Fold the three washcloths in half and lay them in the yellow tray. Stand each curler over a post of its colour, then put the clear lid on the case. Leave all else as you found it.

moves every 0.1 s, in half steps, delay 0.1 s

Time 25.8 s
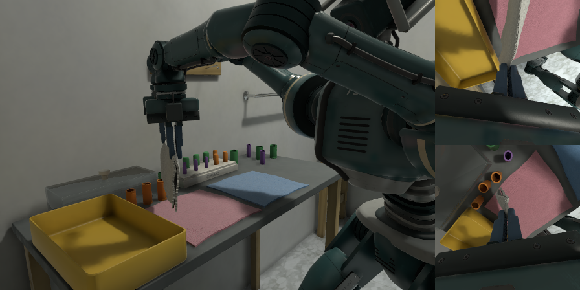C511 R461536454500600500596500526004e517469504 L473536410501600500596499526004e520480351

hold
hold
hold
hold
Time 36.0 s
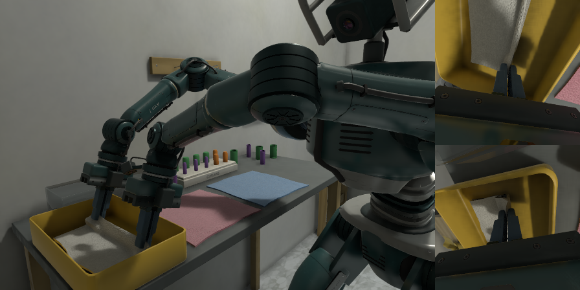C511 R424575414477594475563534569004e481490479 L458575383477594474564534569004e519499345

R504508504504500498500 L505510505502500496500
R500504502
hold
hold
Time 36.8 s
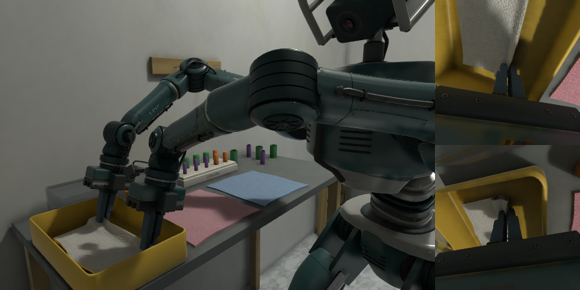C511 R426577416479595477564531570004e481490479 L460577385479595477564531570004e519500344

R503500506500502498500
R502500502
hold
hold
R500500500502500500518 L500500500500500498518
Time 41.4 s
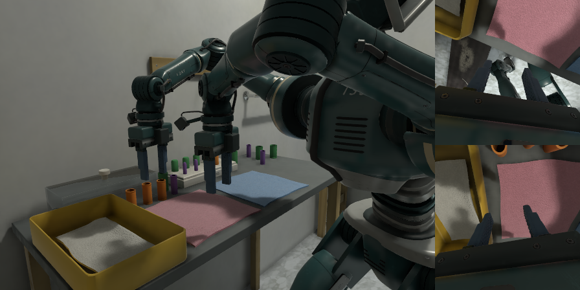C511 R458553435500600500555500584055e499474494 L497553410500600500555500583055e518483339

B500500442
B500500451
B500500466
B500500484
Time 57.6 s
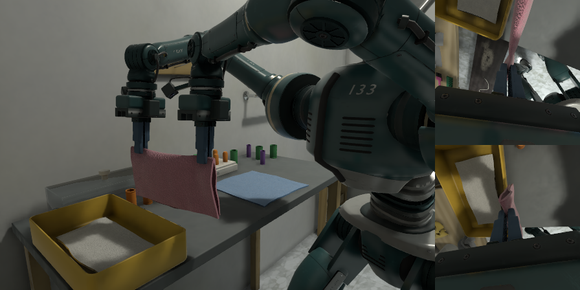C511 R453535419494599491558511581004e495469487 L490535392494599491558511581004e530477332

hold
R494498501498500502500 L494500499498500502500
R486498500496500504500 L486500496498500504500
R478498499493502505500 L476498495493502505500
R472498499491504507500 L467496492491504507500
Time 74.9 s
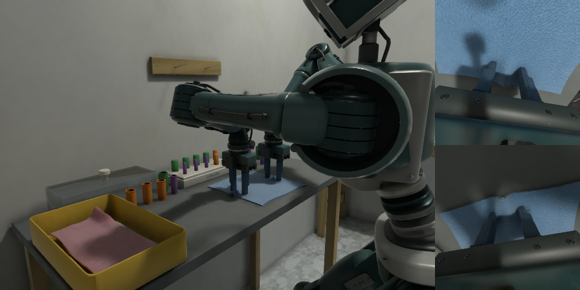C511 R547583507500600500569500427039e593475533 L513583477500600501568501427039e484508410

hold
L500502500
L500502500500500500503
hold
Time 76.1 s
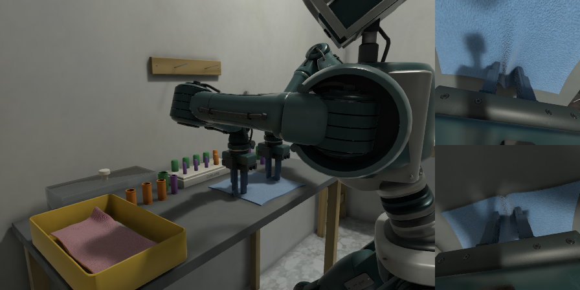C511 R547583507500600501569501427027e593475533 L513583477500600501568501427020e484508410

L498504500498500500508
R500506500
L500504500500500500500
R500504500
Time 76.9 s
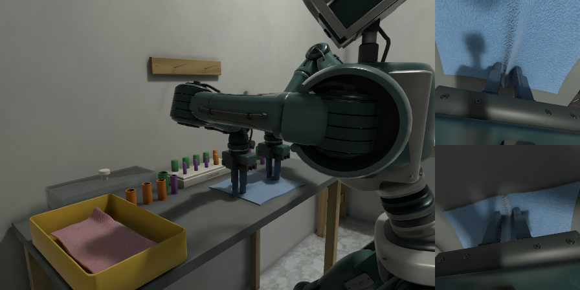C511 R547583507500600501569501427022e593475533 L513583477500600501568501427015e484508410

L498504500500500500508
hold
hold
L500504498
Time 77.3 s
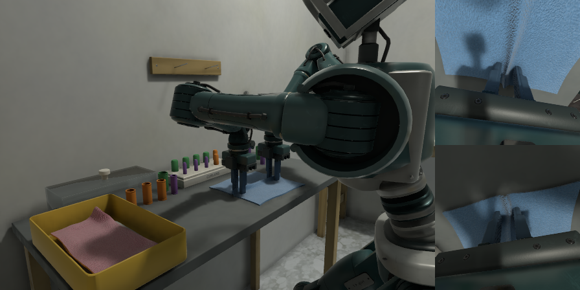C511 R547583507500600501569501427022e593475533 L512583477500600501568501427022e484508410

R500504502500500500494 L500504498498500500494
hold
hold
R500500500 L500500500
hold
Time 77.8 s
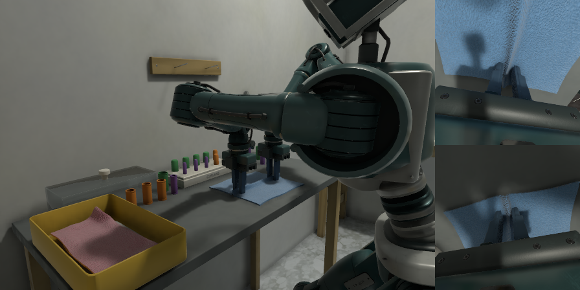C511 R546583507500600501569501427017e593475533 L513583477500600501568501427017e484508410

hold
hold
L500502500500500500503
R500502500500500500493 L500502500500500500493
L500502500500500500491
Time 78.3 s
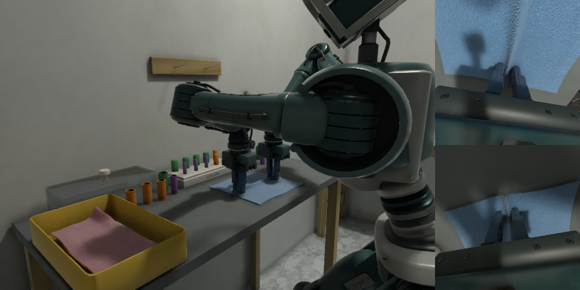C511 R546582507500600501569501427016e593475533 L513582477500600500568501427019e484508410

R500504502 L500504500
hold
R500504500500500500497 L500504500500500500497
hold
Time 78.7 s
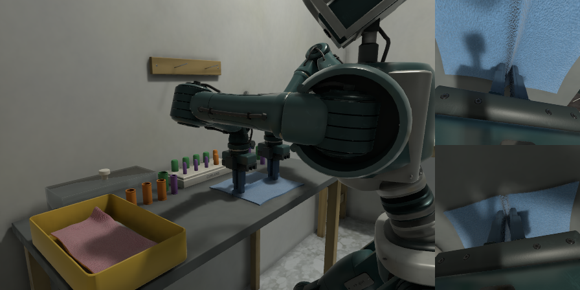C511 R547583507500600501569501427007e593475533 L513583477500600501568501427010e484508410

hold
hold
hold
L500506500
hold
L500504500
R500506502
hold
R500504502
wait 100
R500500500 L500500500
hold
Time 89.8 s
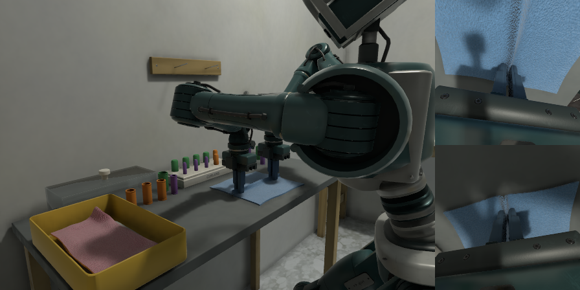C511 R547583507500600501569501427006e593475533 L513583477499600501568501427006e484508410

hold
hold
R500500500 L500500500
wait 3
R500502500500500500506 L500500500500500500506
hold
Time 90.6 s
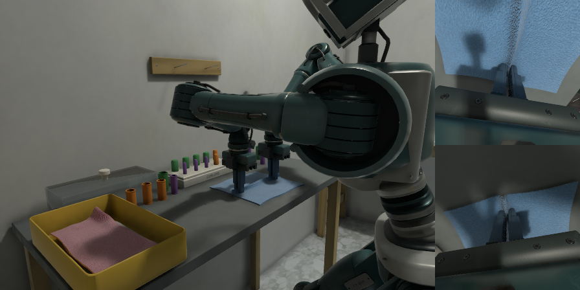C511 R547582507500600501569501427006e593474533 L513582477500600500568501427006e484508410

hold
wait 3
R500500500500500500494 L500502500500500500494
R500500500500500500494 L500502500500500500494
R500502500500500500495 L500502500500500500494
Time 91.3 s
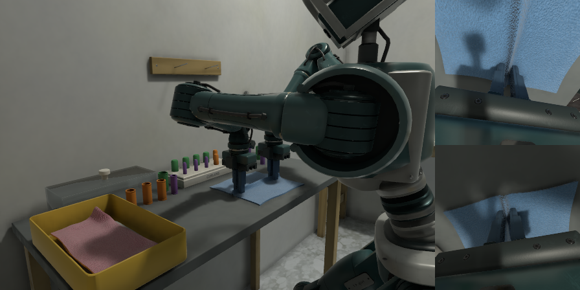C511 R547582507500600501569501427005e593474533 L513582477500600501568501427005e484508410

hold
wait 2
R500500500500500500490 L500500500500500500490
hold
hold
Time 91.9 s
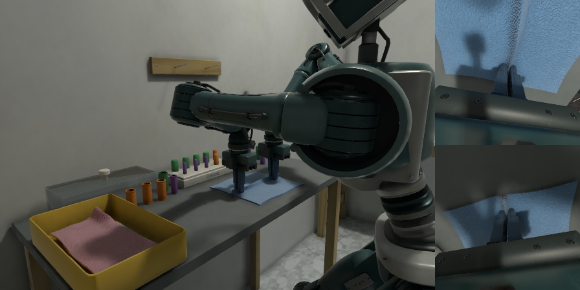C511 R547582507500600501569501427004e593474533 L513582477499600501568501427004e484508410

hold
R498500502500504500500 L500500500500502500500
R498498502500506500500e498494496 L500498502500506500500
R498490502e505490495 L500490502
R498482500e512490497 L500482500
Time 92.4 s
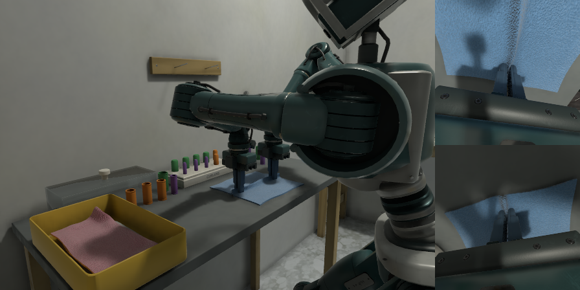C511 R546581507500600501567501426004e593473532 L513581477500600501567501425004e484508410

R500476500498500500500e519490496 L500476500
R500472500 L500472500498498498500
R500466500 L500466498
R498462502500498500500 L500462498
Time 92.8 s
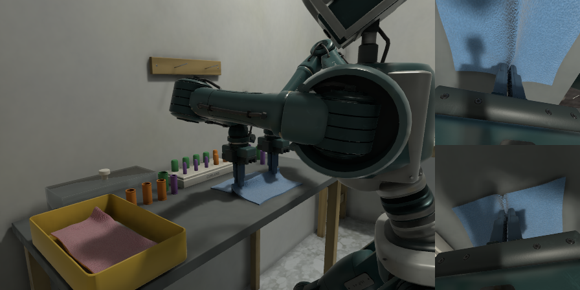C511 R546575507500600500567500426004e598471531 L513575477500600500567500426004e484505409

R498460502 L500460498500498500500
R498460502500496500500 L500460498
R496458502 L500458498500496500500
R496458504500496500500 L500458498500494502500
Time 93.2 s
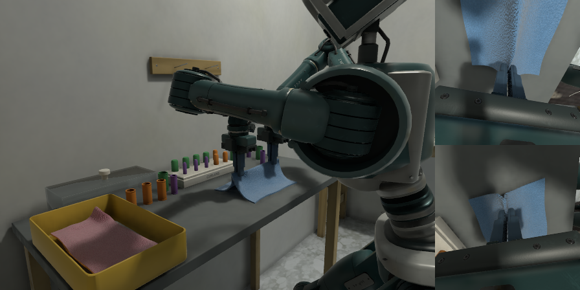C511 R546567508500600500569500427004e603469530 L513567476500600500568500427004e484501408

R493460505500492500500 L500458498500492502500
R493460505500492500500 L500460496500492500500
R491458505500492500500 L500460496500492500500
R489458505502490500500 L500460496500490502500
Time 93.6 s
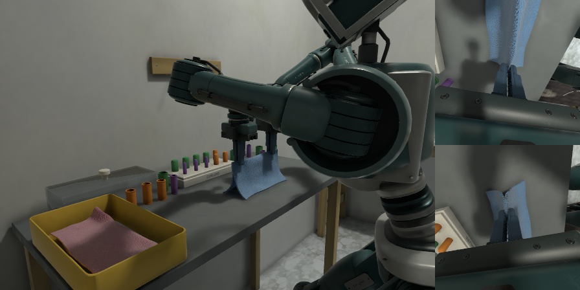C511 R544557509499600500573501431004e609467528 L513557476500600501573501431004e484495406

R487462507502490502500 L500460496502490502500
R485462508502488502500 L498462496502488502500
R483462508504486502500 L496462496502486504500
R479462510504486504500 L496462496504486504500
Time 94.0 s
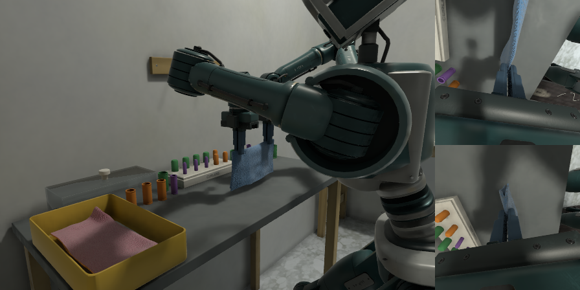C511 R542549510498600502578503437004e610466527 L513549475498600501578503437004e485491405

R475464511503484506500e502502502 L495464495505484505500
R472466513505482507500 L493466495503482506500
R473470511505484507500 L494470497503484506500
R475474509503486506500 L496474498503484506500
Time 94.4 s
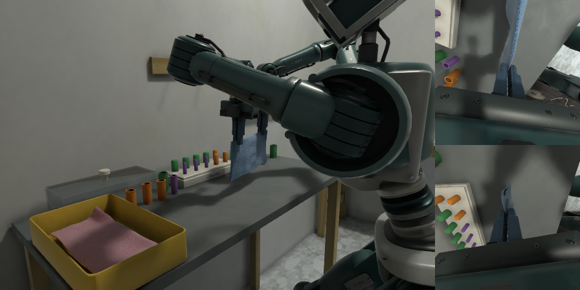C511 R535540513492600505585509449004e610465526 L512540474493600505585509448004e486484402

R477478509503486506500 L496478498503486506500
R481482508504488504500 L496482500501490506500
R485488504502492504500 L496488500502492504500
R490492503502494504500 L496492500502494502500
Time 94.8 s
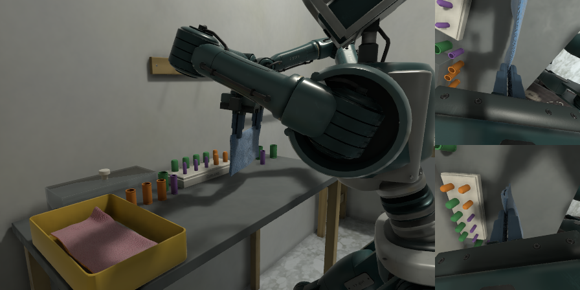C511 R531536514489599506589513456004e609465526 L511537474489599505589513455004e487482402

L498494500
R498498502
hold
hold
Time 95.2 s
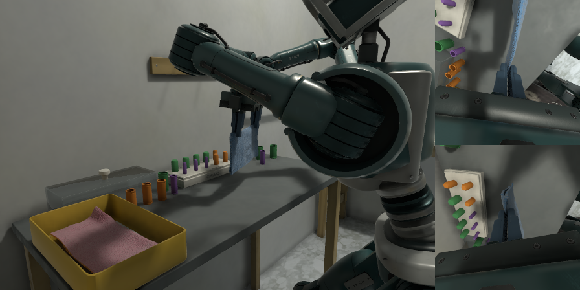C511 R530536515487599506589514458004e609465526 L511536474488599506589513457004e487481401

L500500500500498500500
B500500505
B500500515
B500500526
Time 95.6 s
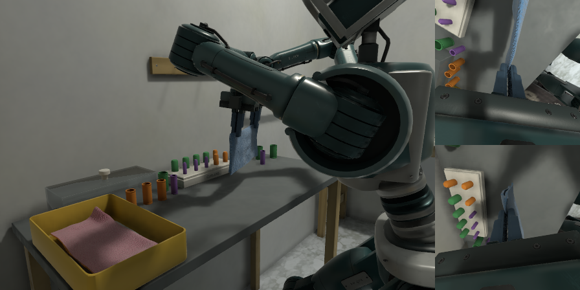C511 R529536514487599506590514459004e609465526 L510536473488599506590513459004e487481401

B500500536
B500500545
B500500553
B500500560
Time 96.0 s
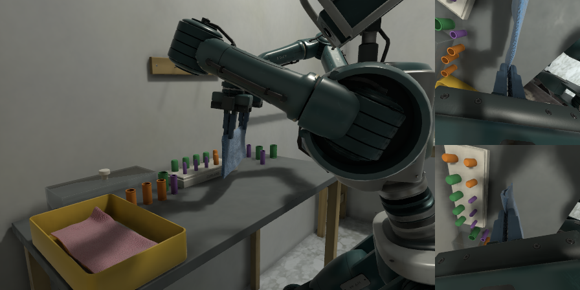C511 R517536507486599504594514469004e596465528 L503536463487599504594513470004e489481391

B500500566
B500500572
B500500576
B500500577
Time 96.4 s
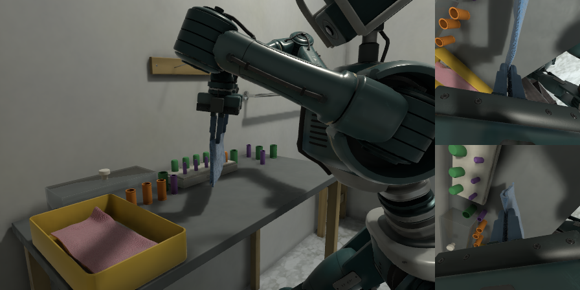C511 R498536490486599501598514490004e572465528 L494536445487599502599513490004e494481372

B500500578
B500500577
B500500575
B500500571
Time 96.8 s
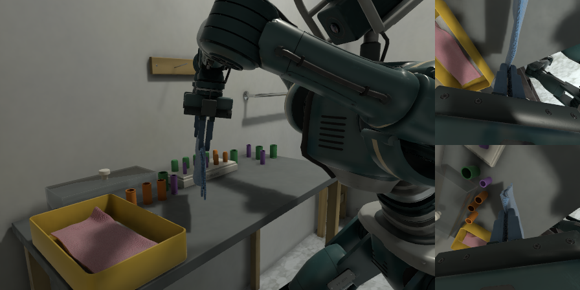C511 R480536464486599498598514516004e538465519 L487536420487599498598513517004e509481347

B500500566
B500500560
B500500553
B500500544
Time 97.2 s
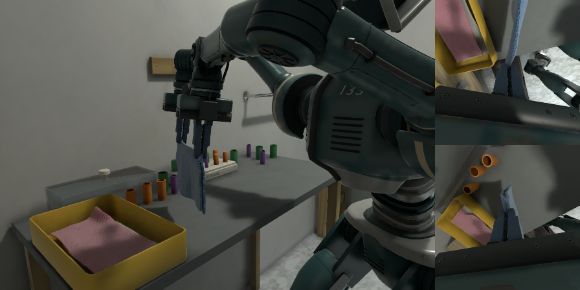C511 R472536446487599495593514533004e522465511 L487536403487599496593513533004e519481336

B500500535
B500500525
B500500515
hold
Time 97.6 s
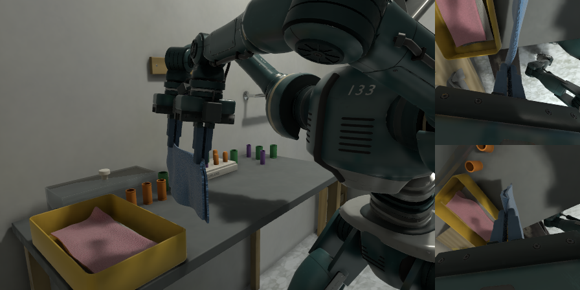C511 R469536434487599494590514542004e511465502 L488536393488599495590513542004e529481329

hold
B500500500
hold
hold
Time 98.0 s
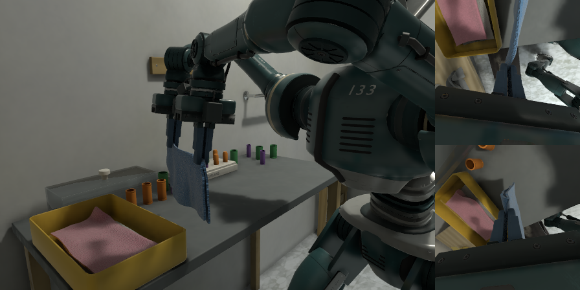C511 R469536434487599494590514542004e510465502 L488536393488599494590513542004e529481329

hold
hold
hold
hold
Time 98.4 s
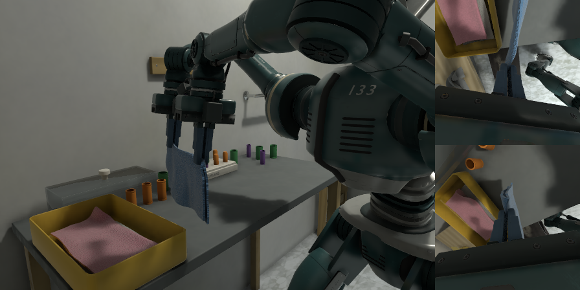C511 R469536434487599494590514542004e510465502 L488536393488599494590513542004e529481329

hold
hold
hold
hold
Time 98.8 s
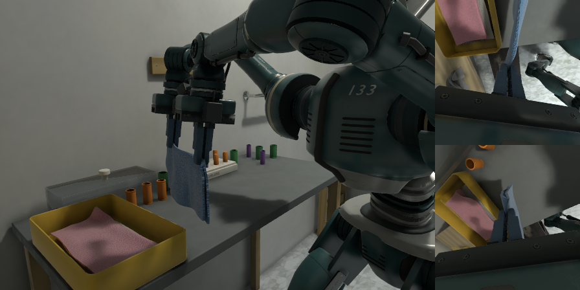C511 R469536434487599494590514542004e510465502 L488536393488599494590513542004e529481329

R494500497500498500500 L494500497500498502500
R485498494500496502500 L489498495498496502500
R475496489500494504500 L483496492498494504500
R467496486497492506500 L479496491497494506500
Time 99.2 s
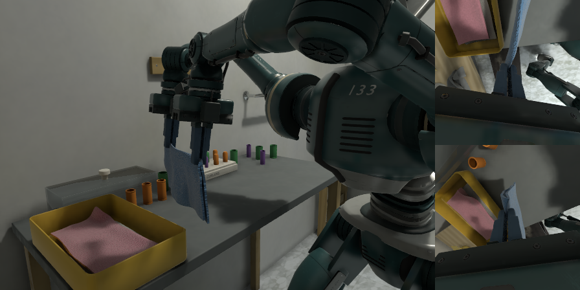C511 R467535433487599493589515544004e510465501 L487535392487599493589515544004e529481329

R458496481495490507500 L471496487495492509500
R448496478495488509500 L463496486495488509500
R446496476495488511500 L461496485495486511500
R445496473492488513500 L464496484493486511500
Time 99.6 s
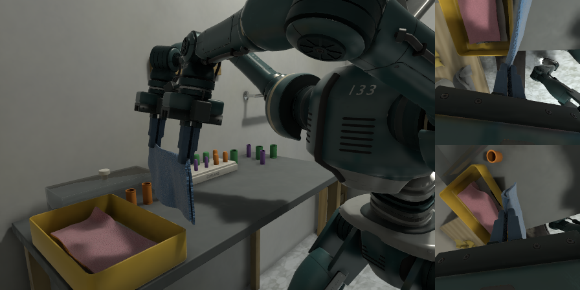C511 R457535428482598489584521550004e506465498 L480534389481598489584522550004e529480331

R446496476492488513500 L464496484493488511500
R446498476493486511500 L463498486493488511500
R444500475492486513500e475518489 L463500488490486513500
R443500475490484513500 L463500490490484513500
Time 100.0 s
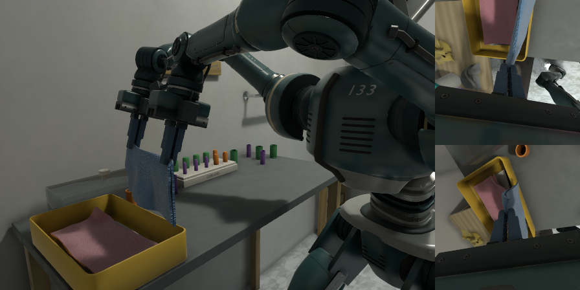C511 R445534423475595481577531556004e501466494 L472534386474595482577531556004e528479334

R442500477490482513500 L463500492488482513500
R441502475488482513500 L463502492488480513500
R443502473488482515500 L463502490488482513500
R447502474488484515500 L463502486488486513500
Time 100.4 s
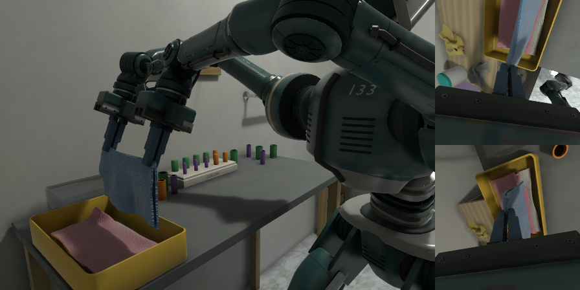C511 R431534416469590469564544563004e494472491 L462534384468590469563544563004e526479343

R453502472488490513500 L466502482489490511500
R457502469489496511500 L465504476489494511500
R460506467489498511500 L464506468489498511500
R462508465489500511500 L464510466489500511500
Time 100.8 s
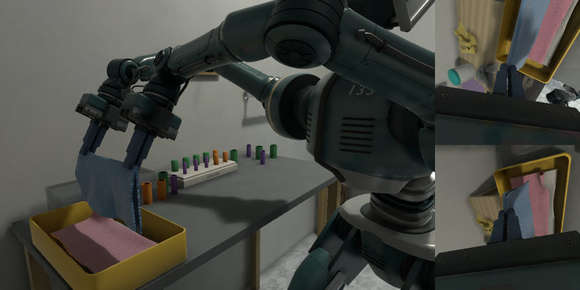C511 R422535410464585460557553563004e491475488 L455535380464584461557554563004e525481346

R464510468491500511500e480518480 L464512466489500509500
R464514468493500509500 L466516466491500507500
R467520470495500505500 L469522468
R473524475 L473526471498500502500
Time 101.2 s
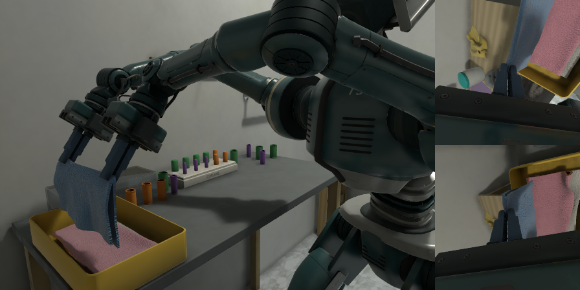C511 R414538403459580455553561559004e487478483 L447537373459579455553561559004e524483346

R480526480 L480526478
R486526484 L486528482
R491522489 L491524487
R493516493 L495518491
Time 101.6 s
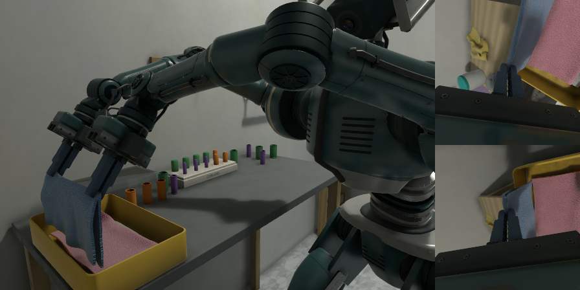C511 R410543398459579455553561559004e483482477 L443543368459579455553561559004e523487345

R496512498 L498510496
R500510502 L500508500
R502512504 L502512502
R502514504 L504516502
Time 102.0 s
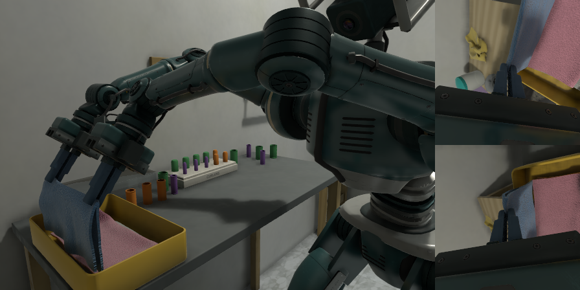C511 R409546398459579455553561559004e482483475 L443546367459579455553561559004e522489345

R504518504 L506520503
R505520507 L507522507
R509522511 L511520511500500498500
R512522516502500498500 L513520514502500496500
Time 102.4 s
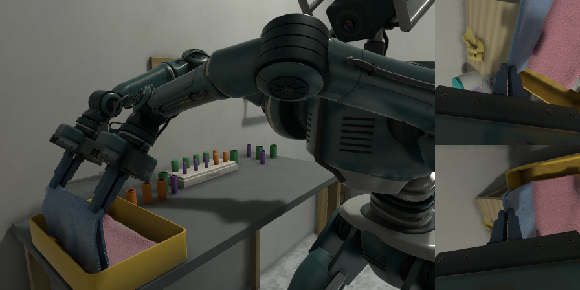C511 R410550399459579455553561559004e482484476 L444550369459579455553561559004e522491345

R512520516502500496500 L514520514
R512520516504500496500 L514520514504500496500
R512520516504500496500 L514520514504500496500
R513520514504500496500e501504508 L514520514504498496500
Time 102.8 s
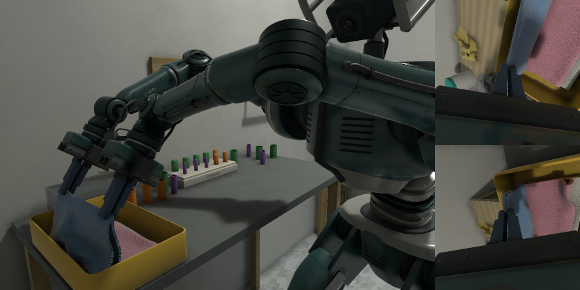C511 R413555402461581457555558560004e482484478 L447555372461581457555558560004e521492345

R513522514504500496500e499508508 L513522514504498496500
R511522513504500496500 L511522511505500495500
R511522513504500496500 L511522511
R511524513506500497500 L513524512502500496500
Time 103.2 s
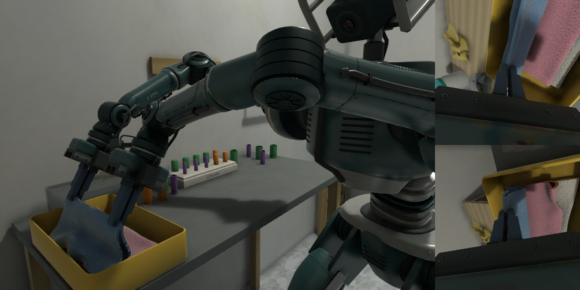C511 R416560405464584460556554562004e482485480 L449560375463584460556554562004e521495345

R509524511506500497500 L513524512505500495500
R509524511505500495500 L511524509507500495500
R509524511507500495500 L509524509507500495500
R509524511507500495500 L509524511507500493500
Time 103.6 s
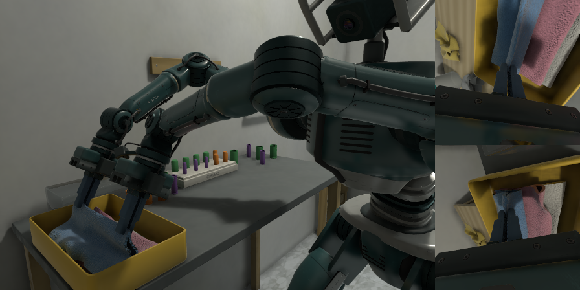C511 R419566408467587463558549565004e482486479 L452566377466587464558550564004e520497345

R509524511507500493500 L509524509507498493500
R509524511509500493500 L511524509507498493500
R509522511509500493500 L513522512507500493500
R511520513509500493500 L513520514507500493500
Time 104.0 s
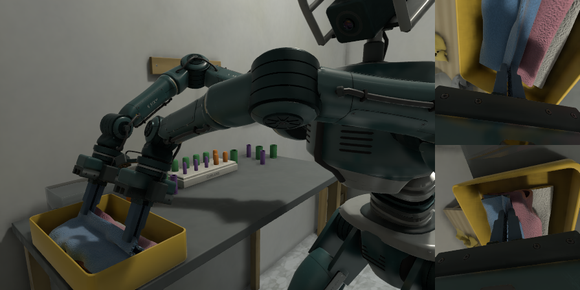C511 R421571410472590468561543567004e481487478 L454571380471590468560543567004e519501345

R514518516507500495500 L514518516507500493500
R516514518507500495500 L516514516507500493500
R516508520507500495500 L518508518507500495500
R516506518 L518506518504500496500
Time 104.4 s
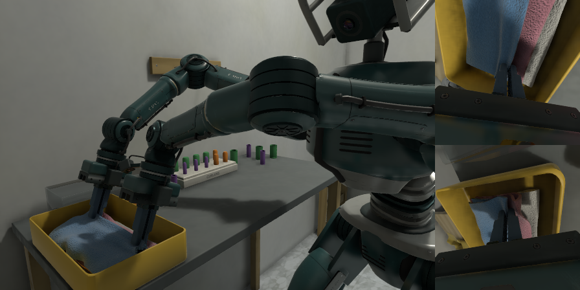C511 R424574414475593472562537569004e481487478 L457574384475593473562537569004e519502345

R514504516504502496500 L514504514502500496500
R510502515 L513502512502500496500
R509502511502500498500 L511502509
R507500509 L507500507
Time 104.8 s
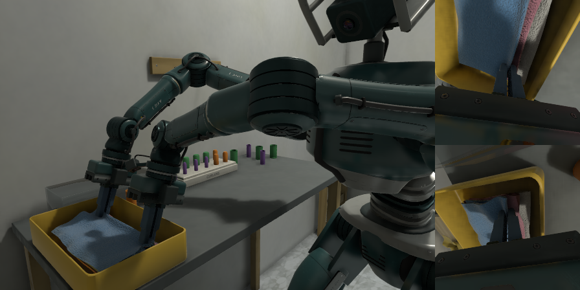C511 R426574416477594474563535569004e482486480 L460574386476594474563535569004e519502345

hold
hold
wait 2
R500502500502500500514 L502500500500500498514
hold
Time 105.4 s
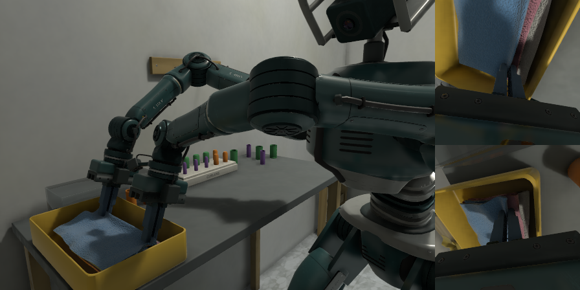C511 R427574417477594474563535569004e483485481 L460574387476594474563535569005e519502345

hold
hold
hold
hold
R502494500500500498500 L500496502502500500500
